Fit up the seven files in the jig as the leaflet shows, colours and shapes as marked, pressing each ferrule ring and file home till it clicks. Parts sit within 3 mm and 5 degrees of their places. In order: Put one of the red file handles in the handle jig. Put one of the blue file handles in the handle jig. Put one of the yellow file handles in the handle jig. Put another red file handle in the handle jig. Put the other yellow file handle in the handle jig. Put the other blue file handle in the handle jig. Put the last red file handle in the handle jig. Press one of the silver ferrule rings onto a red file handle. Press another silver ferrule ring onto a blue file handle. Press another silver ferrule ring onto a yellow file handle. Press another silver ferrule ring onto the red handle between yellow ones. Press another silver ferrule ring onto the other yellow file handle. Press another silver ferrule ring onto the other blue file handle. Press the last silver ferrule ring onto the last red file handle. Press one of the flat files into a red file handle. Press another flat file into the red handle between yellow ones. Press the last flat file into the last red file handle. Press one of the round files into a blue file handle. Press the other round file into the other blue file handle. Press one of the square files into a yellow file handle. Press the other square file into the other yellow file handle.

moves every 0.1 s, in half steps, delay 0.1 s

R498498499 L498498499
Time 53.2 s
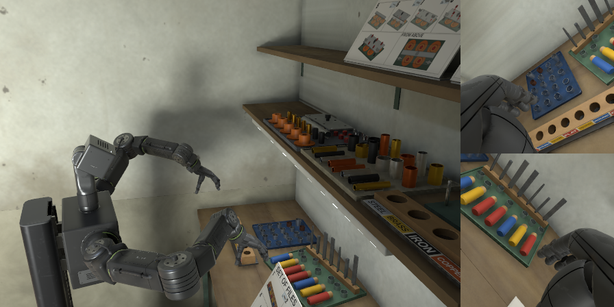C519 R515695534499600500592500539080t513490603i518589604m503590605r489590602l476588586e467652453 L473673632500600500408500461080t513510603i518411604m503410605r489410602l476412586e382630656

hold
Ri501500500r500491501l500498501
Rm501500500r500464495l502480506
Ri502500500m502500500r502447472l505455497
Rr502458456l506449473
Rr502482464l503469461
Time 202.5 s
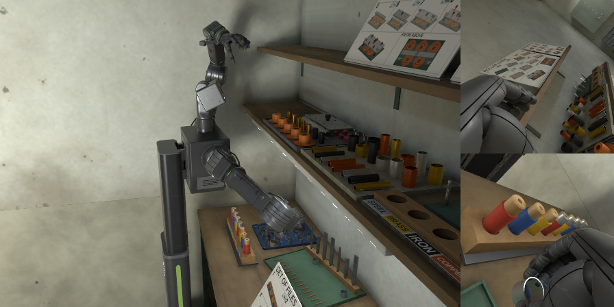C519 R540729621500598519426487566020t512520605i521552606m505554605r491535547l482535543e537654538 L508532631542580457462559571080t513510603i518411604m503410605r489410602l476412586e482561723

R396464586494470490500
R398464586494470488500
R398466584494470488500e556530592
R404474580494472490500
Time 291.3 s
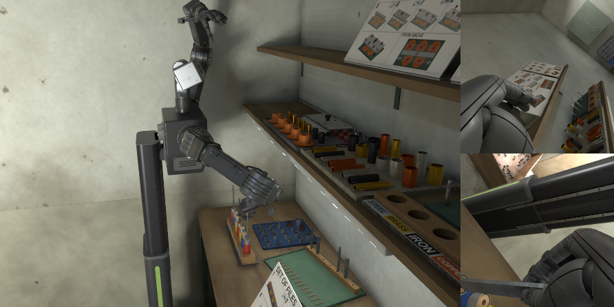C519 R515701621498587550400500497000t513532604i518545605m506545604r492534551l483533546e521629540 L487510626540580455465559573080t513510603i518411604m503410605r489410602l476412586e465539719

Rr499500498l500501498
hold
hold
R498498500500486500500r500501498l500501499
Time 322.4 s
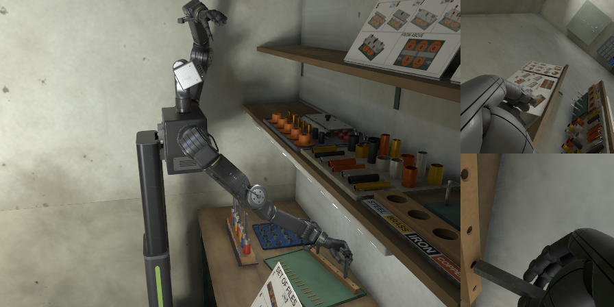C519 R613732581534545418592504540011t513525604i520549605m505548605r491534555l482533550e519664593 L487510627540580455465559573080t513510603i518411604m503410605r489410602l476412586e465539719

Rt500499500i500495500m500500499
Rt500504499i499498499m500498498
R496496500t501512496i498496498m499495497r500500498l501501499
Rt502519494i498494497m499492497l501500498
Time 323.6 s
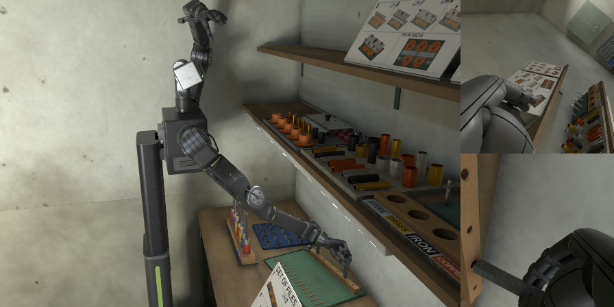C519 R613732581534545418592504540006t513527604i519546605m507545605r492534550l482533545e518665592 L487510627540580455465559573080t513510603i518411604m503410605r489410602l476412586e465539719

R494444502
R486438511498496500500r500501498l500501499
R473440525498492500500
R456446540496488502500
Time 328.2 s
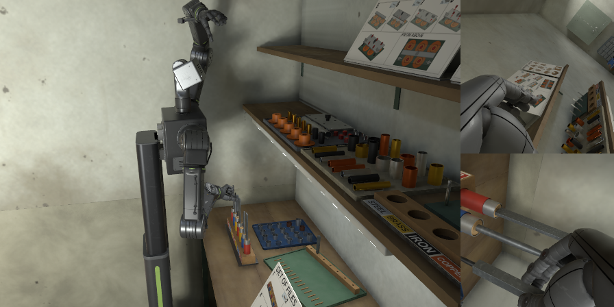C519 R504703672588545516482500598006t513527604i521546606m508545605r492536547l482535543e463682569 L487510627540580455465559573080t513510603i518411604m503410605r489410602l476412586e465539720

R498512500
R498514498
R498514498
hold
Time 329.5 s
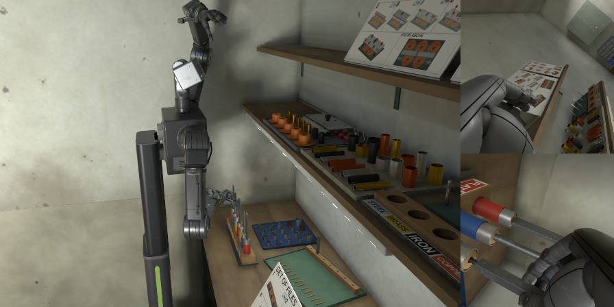C519 R504710673587545521475503597004t514528604i520546605m505544605r492536547l482535543e466682568 L487510627540580455465559573080t513510603i518411604m503410605r489410602l476412586e465539720

R498516500
R500514500
R500514500
R502516500i496484492
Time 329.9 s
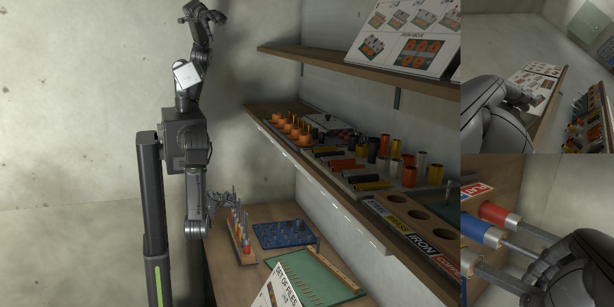C519 R504713673587545522474503596004t512528604i520545605m505544605r492536547l482535543e467682568 L487510627540580455465559573080t513510603i518411604m503410605r489410602l476412586e465539720

R502520500
R502522498
R502522498i497482491
R504522498t508538478i497480490m499480488
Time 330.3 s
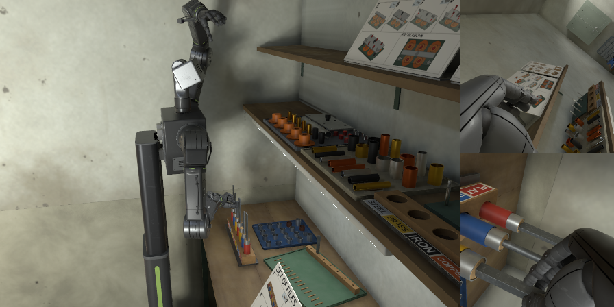C519 R504714674587544523473503596004t509528604i518545605m504545605r492536547l482535543e467682569 L486510627540580455465559573080t513510603i518411604m503410605r489410602l476412586e465539720

hold
hold
hold
R502508498t508530486i496485493m499484491
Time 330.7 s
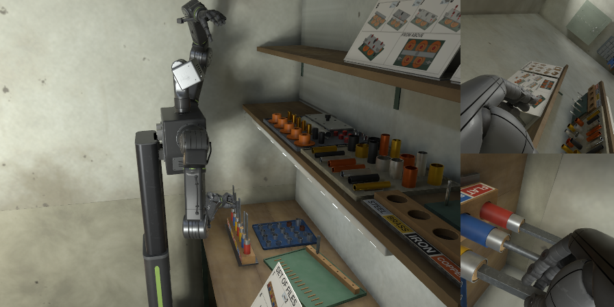C519 R504714674587544523474503596004t507528604i520545605m505545605r492536547l482535543e466682569 L486510627540580455465559573080t513510603i518411604m503410605r489410602l476412586e466539720

R500500500t503511497i499495498m500494497
R500498500t500499500i499501500m500501500
R500498500i498502500m500502500
Rt500500499i500502500m500502500
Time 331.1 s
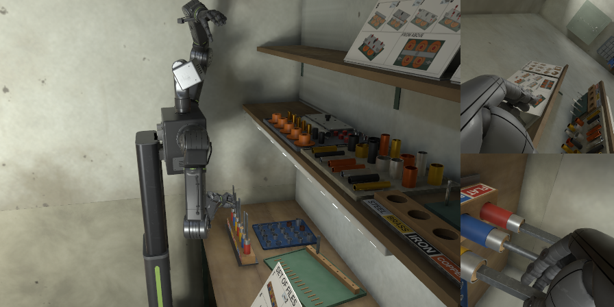C519 R504714674587545522474503596008t507525604i521546606m505546606r492536547l482535543e466682569 L487510627540580455465559573080t513510603i518411604m503410605r489410602l476412586e465539720

R496494498t500499500i500502500m500502500
R492478496t501496500i499507500m499507500r500499501l500500501
R488458497500498498500t504491501i499512500m500512500r500500503l500499503
R486428495t504490501i500513500m500513500r500499504
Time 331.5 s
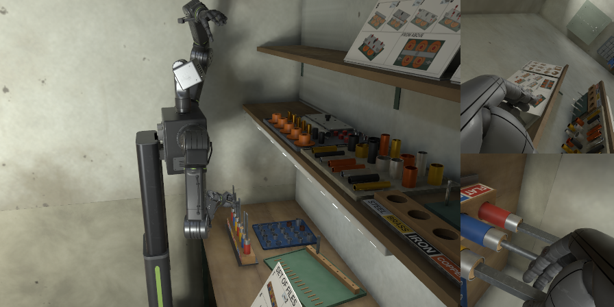C519 R503712674586545522474504596016t507522604i520551605m505551606r492536548l481535544e467682569 L487510627540580455465559573080t513510603i518411604m503410605r489410602l476412586e465539719

R490404490500498496500t504493501i500509500l501498504
R515396469500496494500t502499500r500498504l501499503
R544406444498494492500r500499504l501499503
R575432421495492488500t501501500r500499503e584456416
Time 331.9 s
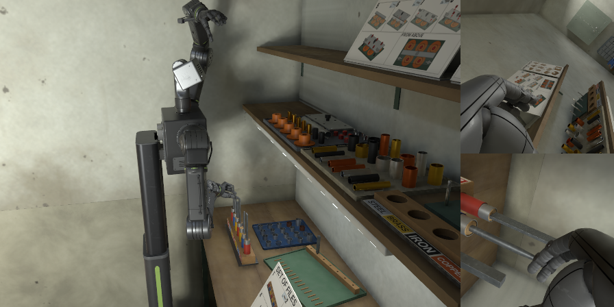C519 R503697671587543524472504596034t512515605i520562606m505562606r492534553l482533548e469681566 L487510627540580455465559573080t513510603i518411604m503410605r489410602l476412586e465539720

R592458406495490488500e592438402
R604482401495490486500r500500501l500500501
R608496399495490486500
R608506401495492488500
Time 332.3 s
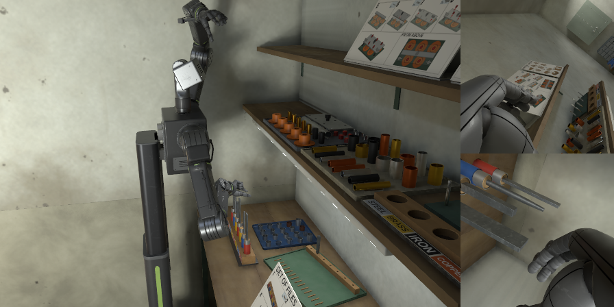C519 R518690656588538528467509594034t512516605i520563606m505562606r492534555l482532550e483672551 L487510627540580455465559573080t513510603i518411604m503410605r489410602l476412586e465539720

R608514403495492488500
R608524407498494490500
R608532411502494490500
R608542415506494494500
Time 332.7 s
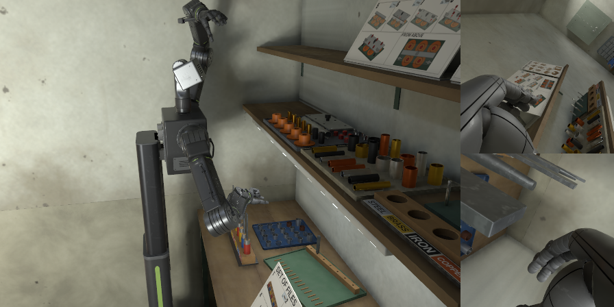C519 R537693640589533531463513592034t512516605i520563606m505562606r492534555l482532550e490658537 L487510627540580455465559573080t513510603i518411604m503410605r489410602l476412586e465539720

R607550421508496496500
R603560429510496498500
R599568438512498497500
R594572448512498497500
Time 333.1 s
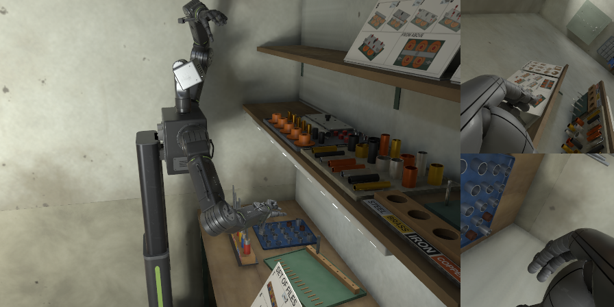C519 R555701627589529536460509591034t512516605i520563606m505562606r492534555l482532550e489655533 L487510626540580455465559573080t513510603i518411604m503410605r489410602l476412586e465539720

R590572456512500499500
R587572468510500500500
R583570478508500502500
R578566491506500500500
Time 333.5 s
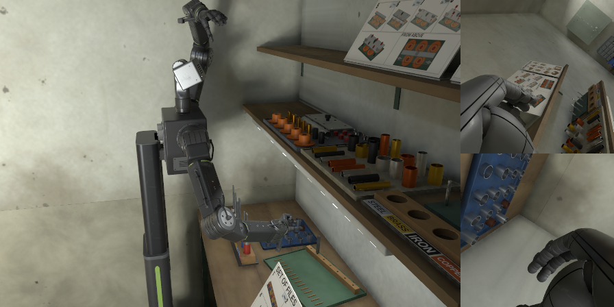C519 R571713620589526539459503591034t512516605i520563606m505562606r492534555l482532550e488664542 L487510627540580455465559573080t513510603i518411604m503410605r489410602l476412586e465539719

R570564499504502500500
R564560507502502500500
R557554512
R538536510500500502500
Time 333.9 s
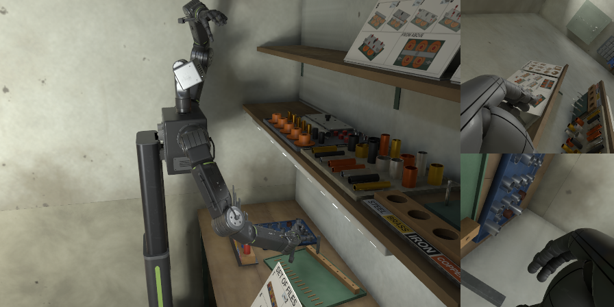C519 R583724619589525539459500591034t512516605i520563606m505562606r492534555l482532550e496670555 L487510627540580455465559573080t513510603i518411604m503410605r489410602l476412586e465539719

R518518507
hold
hold
hold
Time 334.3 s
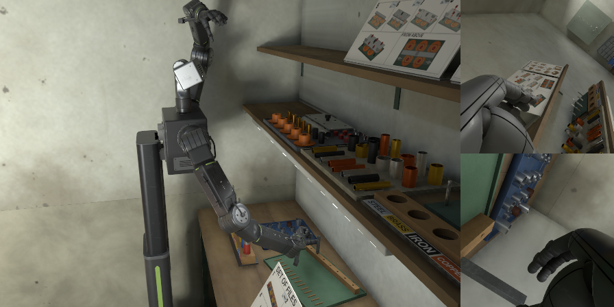C519 R587728621588525540459500591034t512516605i520563606m505562606r492534555l482532550e501671563 L487510627540580455465559573080t513510603i518411604m503410605r489410602l476412586e465539719

hold
hold
R516516507498504500500t500504500i500497500m500496500
R531532515498506500500t500506500i500494500m500494500
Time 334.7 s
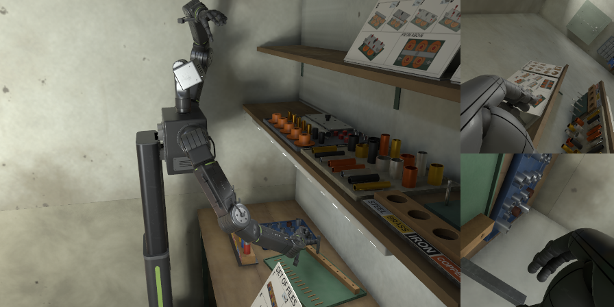C519 R587728621588525539459500591034t512516605i520562606m505562606r492534555l482532550e501671563 L487510627540580455465559573080t513510603i518411604m503410605r489410602l476412586e465539719

R537538518t500506500m500494500
R531530517t500506500i500494500m500494500
R519516511t500505500i500494500m500494500
R508508506t500505500i500494500m500494500
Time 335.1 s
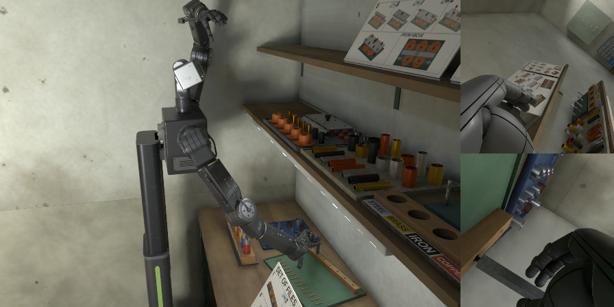C519 R592733623589526537461500592019t513523605i520555606m505554606r492534555l482532550e508671574 L487510627540580455465559573080t513510603i518411604m503410605r489410602l476412586e465539719

R500502502t500505500i500494500m500494500
Rt500506500i500494500m500494500
Rt500506500i500494500m500494500
Rt500503499m500498499
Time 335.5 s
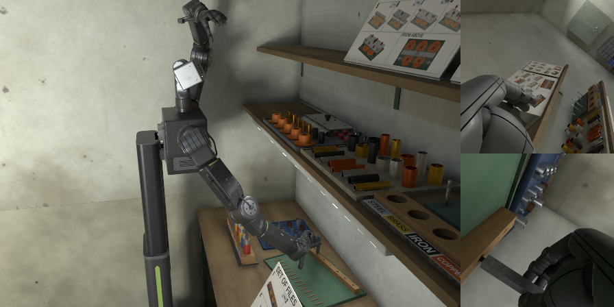C519 R593734623589526537462500592008t513527605i520549606m505548607r492534555l482532550e510670578 L487510627540580455465559573080t513510603i518411604m503410605r489410602l476412586e465539719

Rt501510497i499496498m500496497l500500499
Rt501517494i498493497m500493496r500500498l500500498
Rt502521492i498491496m500491495l501500498
Rr500500497l501500498
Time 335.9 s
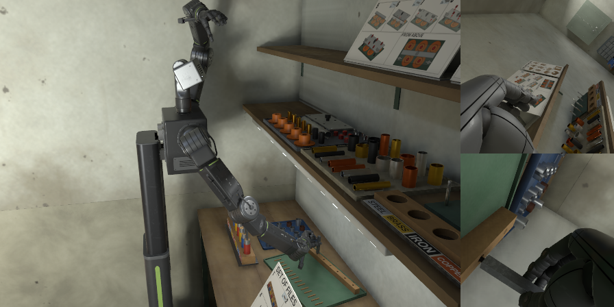C519 R593734623589526537462501592006t513529605i520548606m505547606r492534554l482533549e510670578 L487510627540580455465559573080t513510603i518411604m503410605r489410602l476412586e465539719

R498496500l501500498
Rr500500498l500500498
R498496500r500500498l500500498
hold
Rm498490495r500500498l500501498
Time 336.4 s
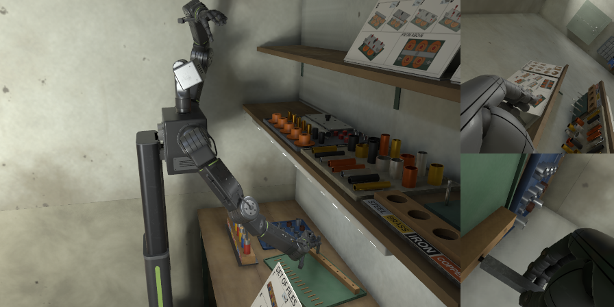C519 R593734623589526537462501592005t513529605i521547606m506547606r492534551l483533546e510670577 L487510627540580455465559573080t513510603i518411604m503410605r489410602l476412586e465539719

hold
Rr499500498
R498488500
R498470500
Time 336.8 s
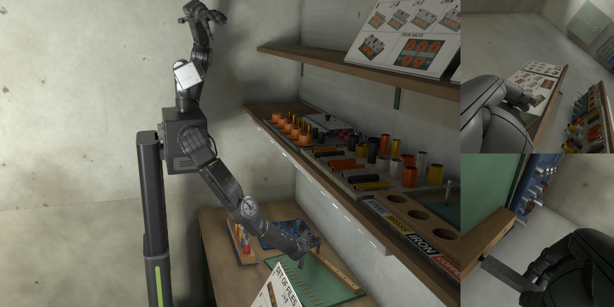C519 R593734623589526537462501592005t513529605i521548606m505547606r492534549l482533544e510670577 L487510627540580455465559573080t513510603i518411604m503410605r489410602l476412586e465539719

R498448500r500501499l500501499
R498430500
R496414500
R492402502502500500500
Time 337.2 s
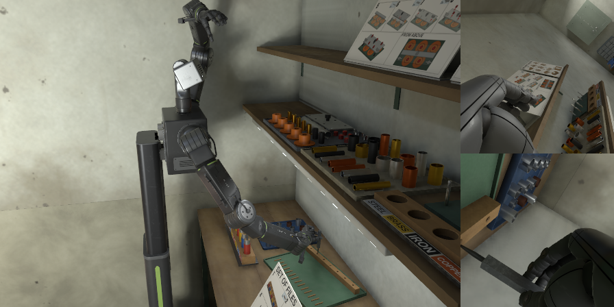C519 R594726623589526537462501592005t513529605i521548606m505547606r492535548l482534543e506670569 L487510627540580455465559573080t513510603i518411604m503410605r489410602l476412586e465539719

R476400505506500500500
R456402510510500502500
R431410515516500505500m500491496r500501499
R407418520520500507500
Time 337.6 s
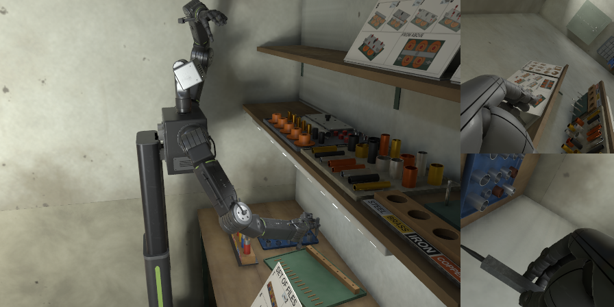C519 R590710624589526537463498593005t513529605i521548606m505547606r492535548l482535543e502666555 L487510627540580455465559573080t513510603i518411604m503410605r489410602l476412586e465539719

R389430525524500509500
R375440527528500511500
R369448530528500511500
R365456530526500511500
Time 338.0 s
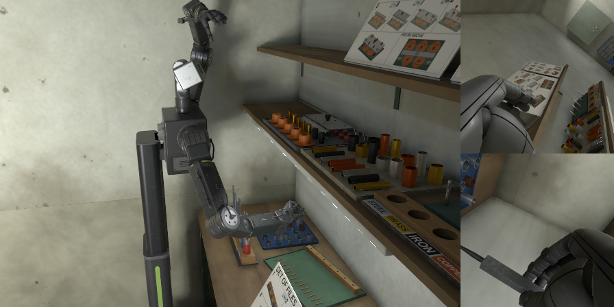C519 R574700627588526539463485592005t513529605i521548606m506548606r492535547l482535543e492665544 L487510626540580455465559573080t513510603i518411604m503410605r489410602l476412586e465539719

R363462532522502509500
R361468534516504505500
R362476538508506502500
R360484540500508498500
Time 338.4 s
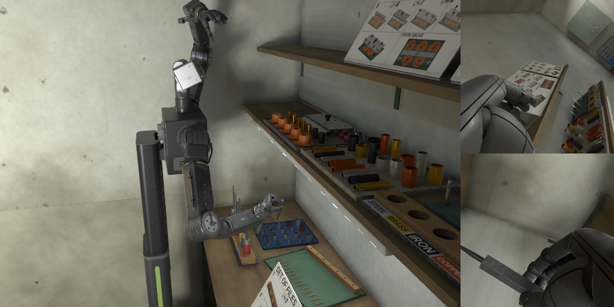C519 R549693633587526542466470589005t513529605i521548606m506548606r492535547l482535543e474667541 L487510627540580455465559573080t513510603i518411604m503410605r489410602l476412586e465539720

R362494542490512492500
R364506544478514489500
R370518546467516485500
R376536545461518484500
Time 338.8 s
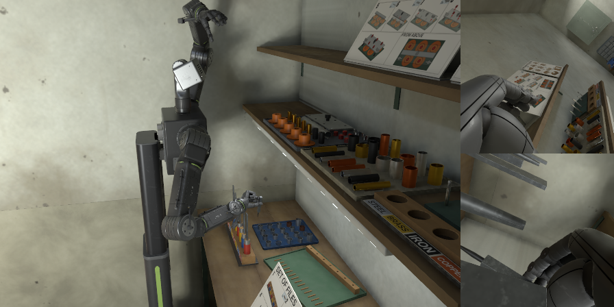C519 R526692640591525534472478593005t513529605i521548606m506548606r492535547l482535543e454669544 L487510627540580455465559573080t513510603i518411604m503410605r489410602l476412586e466539719

R394552541465518483500
R421568531473516487500
R451562520484510493500
R476542509
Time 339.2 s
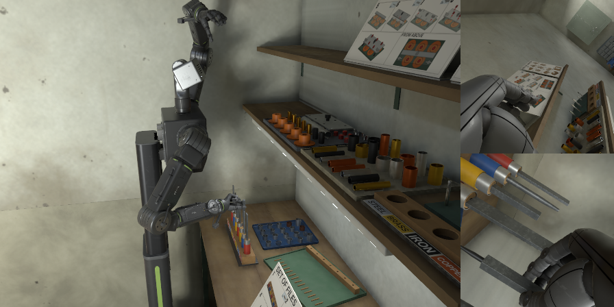C519 R510701646596522519480498598005t513529605i521548606m506548606r492535547l482535543e430668559 L486510627540580455465559573080t513510603i518411604m503410605r489410602l476412586e466539719

R492520502
hold
hold
hold
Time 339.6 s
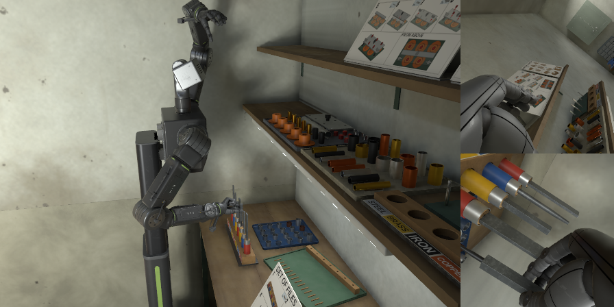C519 R508705647596522518482501598005t513529605i521548606m506548606r492535547l482535543e424667566 L487510627540580455465559573080t513510603i518411604m503410605r489410602l476412586e465539720

hold
Rt503519493i497490496r500501500l500501500
R498500502
R498504502
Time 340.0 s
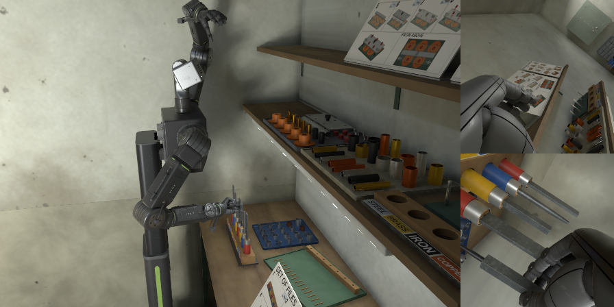C519 R508705647596522518481500598005t513529605i520548606m506547606r492536547l482535543e424667565 L487510627540580455465559573080t513510603i518411604m503410605r489410602l476412586e466539720

R498508502
R498512500
R500514500
R500516500
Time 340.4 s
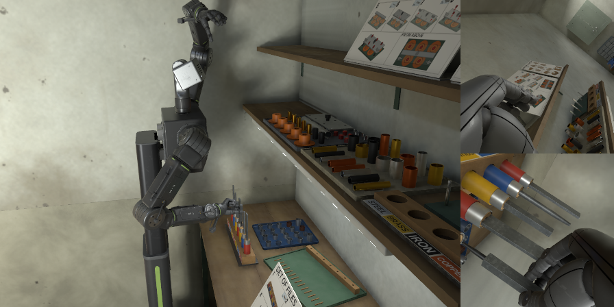C519 R508706647596522518481500598005t514529605i519548606m506547606r492536547l482535543e423667567 L487510627540580455465559573080t513510603i518411604m503410605r489410602l476412586e465539720

R500512500
hold
hold
hold
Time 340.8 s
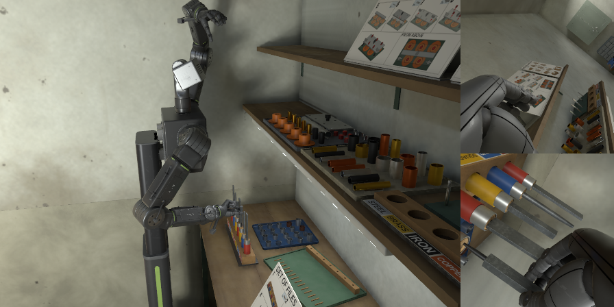C519 R508708647596522518481500598005t513529605i519548606m505547606r492536547l482535543e423667568 L486510627540580455465559573080t513510603i518411604m503410605r489410602l476412586e465539720

R498496500
R498490500
R498484500
R500484500
R500488500
